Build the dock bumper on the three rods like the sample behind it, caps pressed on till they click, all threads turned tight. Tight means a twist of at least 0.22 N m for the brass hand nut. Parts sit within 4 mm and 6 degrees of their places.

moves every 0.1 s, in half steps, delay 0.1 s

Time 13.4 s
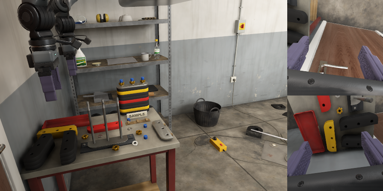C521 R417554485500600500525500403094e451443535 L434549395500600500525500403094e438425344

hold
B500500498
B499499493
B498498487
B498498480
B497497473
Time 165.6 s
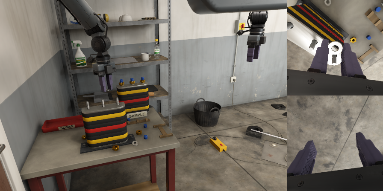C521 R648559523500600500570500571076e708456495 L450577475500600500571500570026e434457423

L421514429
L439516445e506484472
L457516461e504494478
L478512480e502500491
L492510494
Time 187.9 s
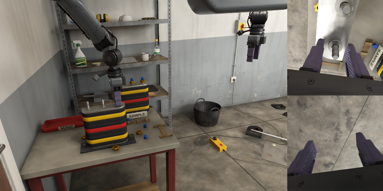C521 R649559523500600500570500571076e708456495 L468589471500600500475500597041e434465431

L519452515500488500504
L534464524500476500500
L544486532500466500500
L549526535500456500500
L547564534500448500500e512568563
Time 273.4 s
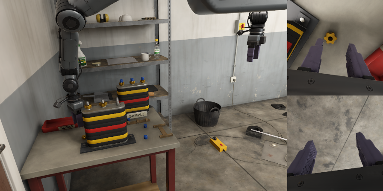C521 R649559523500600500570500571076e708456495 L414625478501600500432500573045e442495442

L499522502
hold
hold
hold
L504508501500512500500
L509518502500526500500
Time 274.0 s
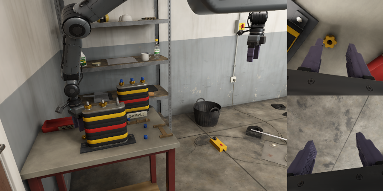C521 R648559523500600500570500571076e708456495 L414628478500600500431500572045e444499444

L516532502502542501500
L519540502502552501500
L516542502500542500500
L509540505499526502500
L504532501499512502500
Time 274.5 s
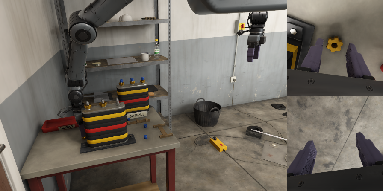C521 R648559523500600500570500571076e708456495 L418637479500600500462500592045e450507449

L501524498
L497516500
L499510502500500500460
L500504500500500500460
L500500500500500500460
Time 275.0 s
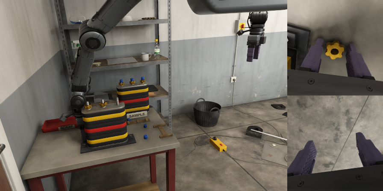C521 R649559523500600500570500571076e708456495 L418642479500600500465500594045e454512452

L500500500
L500500500500500500469
hold
hold
L502492501
L502482501
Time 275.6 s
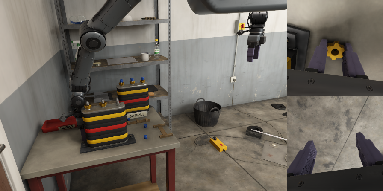C521 R649559523500600500570500571076e708456495 L418642479500600500465500594031e453511451

L502460504500496500500e460450479
L508438509501492498500
L511414511500484500500
L517400511500472500500
L521388506501458498500
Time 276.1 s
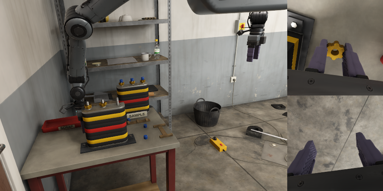C521 R648559523500600500570500571076e708456495 L420626481499600500456499590031e440492443

L523384500500446497500
L522382497500440497500
L525384497500438497500
L531390493498436499500
L540402491500434500500
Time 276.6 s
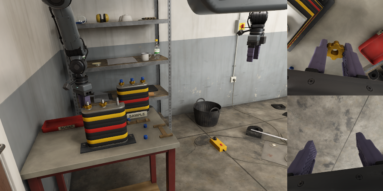C521 R648559523500600500570500571076e708456495 L427594481499600500416499555031e434465432

L557424486501434498500
L575446482500434497500
L596472478500434497500
L606490474500436500500
L605500473500442500500
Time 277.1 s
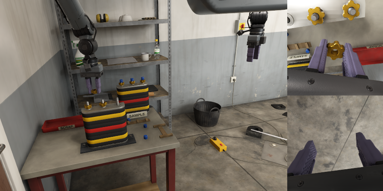C521 R648559523500600500570500571076e708456495 L447578476500600500400500495031e434453427

L593506478501448498500
L571510484500458497500
L550510488498472499500
L526510495500486500500
L511508499
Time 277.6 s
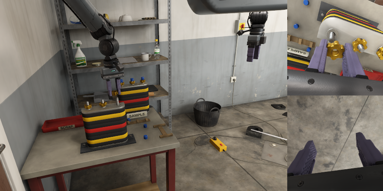C521 R648559523500600500570500571076e708456495 L467580470500600500409500458031e434458429

L501504498500498500500
hold
L499500502
hold
hold
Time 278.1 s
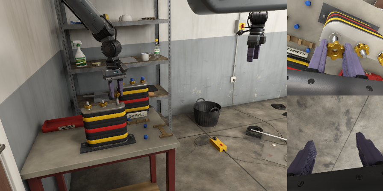C521 R648559523500600500570500571076e708456495 L468581470500600500410500456031e434459429

L500502500
L500504500
L500506500
L500508500
L500510500
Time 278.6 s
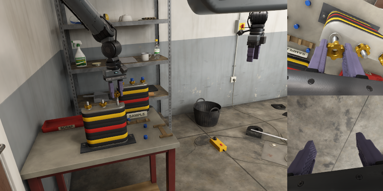C521 R648559523500600500570500571076e708456495 L468582471500600500410500456031e434460429

L500512500
L499512502
L499510502
L499510502
L499510502
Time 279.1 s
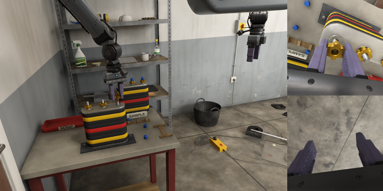C521 R649559523500600500570500571076e708456495 L468585470500600500410500456031e434463430

L499510502
L499510502
L499510502
L499510502
L499508502
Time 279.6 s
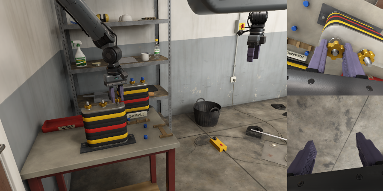C521 R649559523500600500570500571076e708456495 L468588470500600500410500456031e434465431

L499504502
L499498502
hold
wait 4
L499500502500548500500
L499500502500594500500
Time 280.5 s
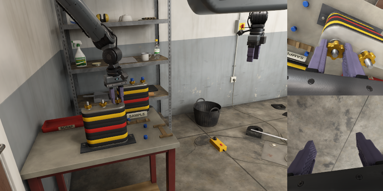C521 R649559523500600500570500571076e708456495 L468589470500600500408500461031e434465431

L499500502500608500500
L499500502500610500500
L500500503500612500500
L500500503500612500500
L502500501500610500500
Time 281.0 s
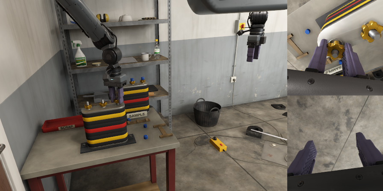C521 R648559523500600500570500571076e708456495 L468589470500600500420500559031e434465431

L502500501500610500500
L502500501500610500500
L502500501500610500500
L503500500500610500500
L503500500500610500500
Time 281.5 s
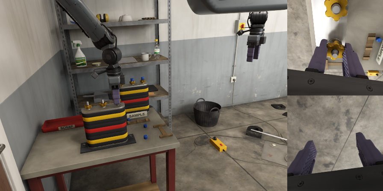C521 R648559523500600500570500571076e708456495 L468589471500600500512500599031e434465431

L501500498500610500500
L501500498500612500500
L501500498500610500500
L501500498500610500500
L501500498500610500500
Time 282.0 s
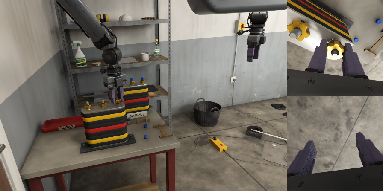C521 R648559523500600500570500571076e708456495 L468589471500600500592500539031e434465431

L500500497500610500500
L500500497500610500500
L500500497500610500500
L500500497500610500500
L498500499500610500500
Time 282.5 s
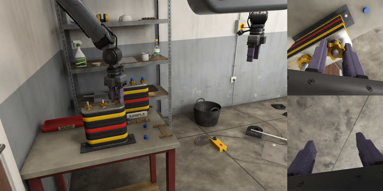C521 R649559523500600500570500571076e708456495 L468589471500600500579500439031e434465431

L497500498500610500500
L497500498500604500511
L497500498500564500500
L497498500
L497498500500502500500
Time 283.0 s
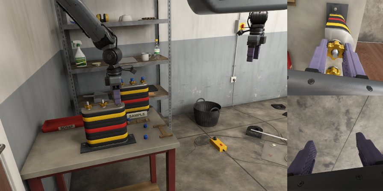C521 R649559523500600500570500571076e708456495 L468589470500600500510500401033e434465431

hold
L500500500500500500500
hold
hold
L500502500500452500500
L500502500500402500500
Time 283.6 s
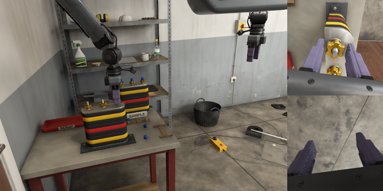C521 R648559523500600500570500571076e708456495 L468589470500600500515500401042e434465431

L500500500500388500500
L500500500500388500500
L500500500500386500500
L500500500500386500500
L500500500500386500500
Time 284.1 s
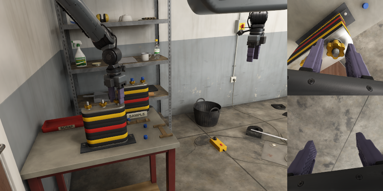C521 R648559523500600500570500571076e708456495 L468589470500600500594500466042e434465431

L500500500500386500500
L500500500500386500500
L500500500500386500500
L500500500500386500500
L502500501500386500500
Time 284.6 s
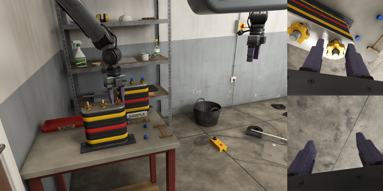C521 R648559523500600500570500571076e708456495 L468589470500600500573500568042e434465431

L502500501500386500500
L500500500500386500500
L500500500500386500500
L500500500500386500500
L500500500500386500500
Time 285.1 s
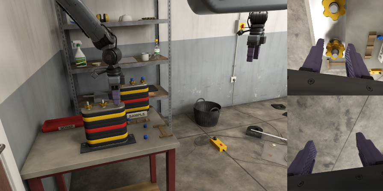C521 R648559523500600500570500571076e708456495 L468589471500600500473500596042e434465431

L500500500500388500500
L500500500500386500500
L500500500500386500500
L500500500500386500500
L500500500500386500460
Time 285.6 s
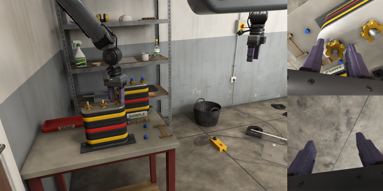C521 R648559523500600500570500571076e708456495 L468589471500600500402499521042e434465431

L500500500500386500460
L500500500500396500460
L500500500501442498500
L500500500501498498467
L500500500500548500500
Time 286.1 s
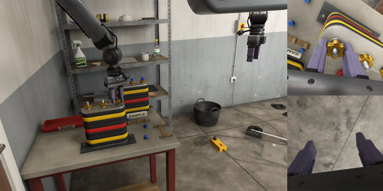C521 R648559523500600500570500571076e708456495 L468589471500600500416500445031e434465431

L500500500500582500500
L500500500500602500500
L498500499500610500500
L498500499500612500500
L498500499499614502500
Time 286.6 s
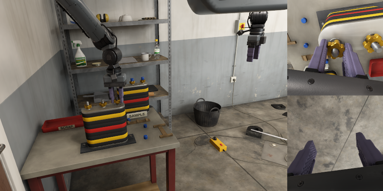C521 R649559523500600500570500571076e708456495 L468589471500600500404500528031e434465431

L498500499499614502500
L498500499500614500500
L498500499500614500500
L498500499499614502500
L498500499499614502500
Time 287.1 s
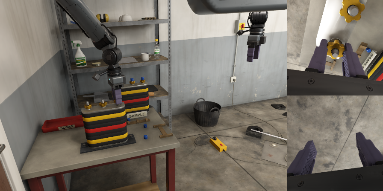C521 R649559523500600500570500571076e708456495 L468589471500600500480500598031e434465431

L498500499500614500500
L498500499500614500500
L497500500502614501500
L497500500502614501500
L499500502500614500500
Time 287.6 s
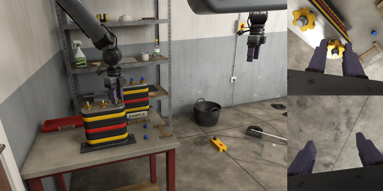C521 R649559523500600500570500571076e708456495 L468590470500600500578500563031e434465431

L499500502500614500500
L499500502502616501500
L499500502502614501500
L500500500500614500500
L500500500500614500500
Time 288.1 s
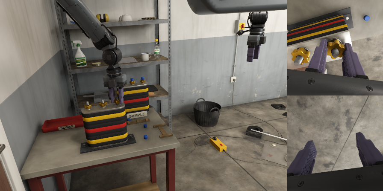C521 R648559523500600500570500571076e708456495 L468590470500600500592500460031e434466431

L500500500500614500500
L500500500500614500500
L500500500500606500511
L500500500500566500500
hold
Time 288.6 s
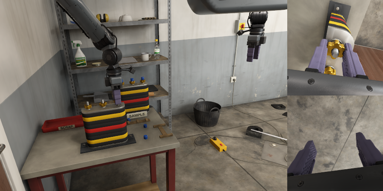C521 R648559523500600500570500571076e708456495 L468590470500600500514500401031e434466431

hold
L500498500500500500500
hold
L500500500
hold
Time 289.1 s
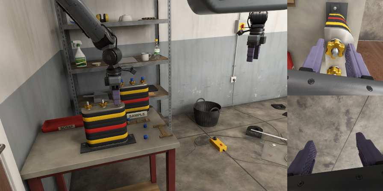C521 R648559523500600500570500571076e708456495 L468590470500600500510500401042e434465431

hold
L500500500500452500500
L500502500500404500500
L500502500500388500500
L500500500500386500500
L500500500500386500500
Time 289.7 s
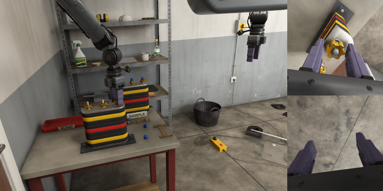C521 R648559523500600500570500571076e708456495 L468590470500600500578500438042e434466431

L500500500500386500500
L500500500500386500500
L500500500500386500500
L500500500500386500500
L500500500500386500500
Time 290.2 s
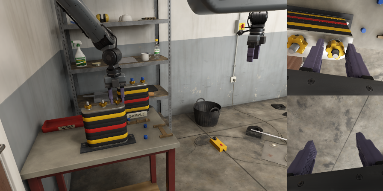C521 R648559523500600500570500571076e708456495 L468590470500600500591500541042e434466431

L500500500500386500500
L500500500500386500500
L500498500500386500500
L500498500500386500500
L500500500500388500500
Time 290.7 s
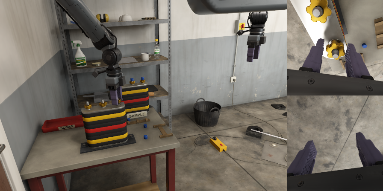C521 R648559523500600500570500571076e708456495 L468590470500600500506500600042e434465431

L502502501500386500500
L502500501500386500500
L500500500500386500500
L498500499500386500500
L500500500500386500500
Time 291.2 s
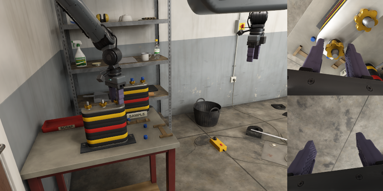C521 R648559523500600500570500571076e708456495 L468590470500600500414500551042e434465431

L500500500500386500500
L500500500500386500460
L500500500500388500460
L500500500500396500460
L500500500500442500500
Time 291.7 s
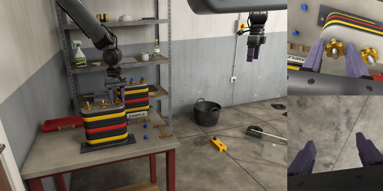C521 R648559523500600500570500571076e708456495 L468590470500600500413500450033e434466431

L500500500500498500490
L500500500500548500490
L500500500500582500490
L500500500500600500500
L500500500500610500500
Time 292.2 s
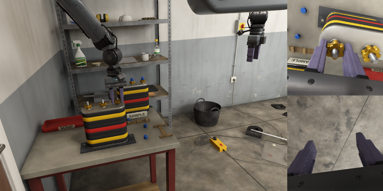C521 R648559523500600500570500571076e708456495 L468590470500600500400500496032e434466431

L500500500500614500500
L500500500500614500500
L500500500500614500500
L500500500500614500500
L500500500499614502500
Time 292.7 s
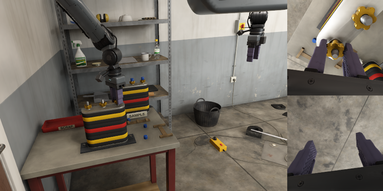C521 R648559523500600500570500571076e708456495 L468590470500600500450500587032e434465431

L500500500499614502500
L500500500500614500500
L500500500500614500500
L500500500500614500500
L500500500500614500500
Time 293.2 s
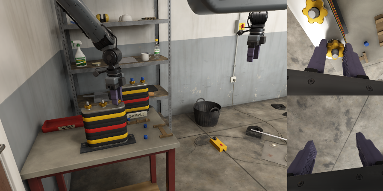C521 R648559523500600500570500571076e708456495 L468590471500600500554500584032e434466431

L500500500500614500500
L500500500499614502500
L500500500499614502500
L500500500500614500500
L500500500500614500500
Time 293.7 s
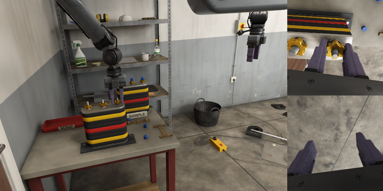C521 R648559523500600500570500571076e708456495 L468590471500600500600500491032e434466431

L500500500500614500500
L500500500500614500500
L500500500500614500500
L500500500500614500500
L500500500500606500510
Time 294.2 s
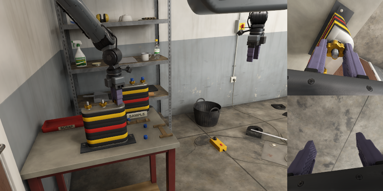C521 R648559523500600500570500571076e708456495 L468590470500600500539500408032e434466431

L500500500500566500500
hold
L500498500500504500500
hold
hold
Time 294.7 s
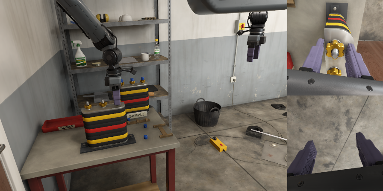C521 R648559523500600500570500571076e708456495 L468590470500600500510500400042e434466431

hold
L500502500500450500500
L500502500500402500500
L500500500500388500500
L498500499500386500500
L498500499500386500500
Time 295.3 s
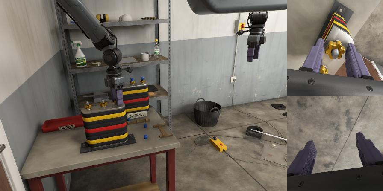C521 R648559523500600500570500571076e708456495 L468590470500600500571500430042e434466431

L500500500500386500500
L502500501500386500500
L500500500500386500500
L500500500500386500500
L500500500500386500500
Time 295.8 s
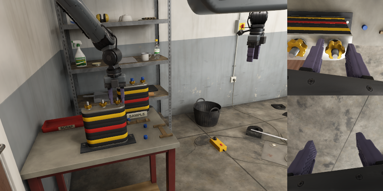C521 R648559523500600500570500571076e708456495 L468590470500600500595500531042e434466431

L500500500500388500500
L500500500500388500500
L500500500500386500500
L500500500500386500500
L500500500500386500500
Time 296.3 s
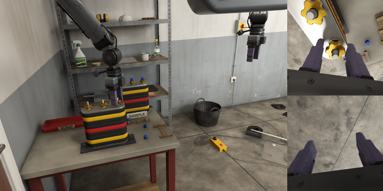C521 R648559523500600500570500571076e708456495 L468590470500600500517500599042e434466431

L500500500500386500500
L500500500500386500500
L500500500500386500500
L500500500500386500500
L500500500500386500500
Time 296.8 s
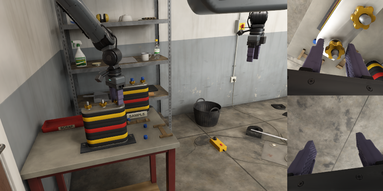C521 R648559523500600500570500571076e708456495 L468590470500600500420500560042e434466431

L500500500500386500500
L500500500500386500460
L500500500500386500460
L500500500500396500460
L500500500500442500500
